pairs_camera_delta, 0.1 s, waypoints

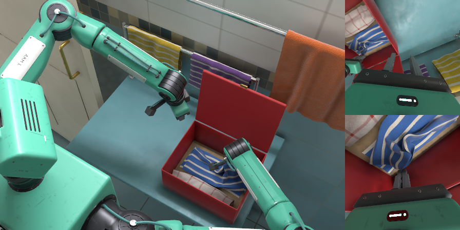R 242 177 1404, 17 29 94, -52 -79 34, 2. L 20 -12 1324, 11 36 93, -42 -82 37, 40. Base. Camera 1328, -1 -57 -82

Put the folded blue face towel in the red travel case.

R: position x=+3 y=+3 z=-7 rotation rx=+0.7 ry=+2.3 rz=+8.0 grip=-1 | L: position x=+23 y=+23 z=+5 rotation rx=+1.8 ry=+3.4 rz=+10.7 | base forward=+0 left=-1 turn_left=+0.0
